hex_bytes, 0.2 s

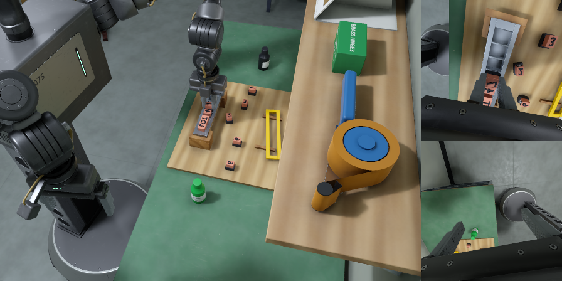R -276 693 383, 1 100 0, -99 1 11, 110. L -30 977 918, 0 100 0, 96 0 -27, 22. Camera 1070, -2 79 62, 100 3 0

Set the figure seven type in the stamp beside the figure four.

80080080080080080000080080283D800800800FFF
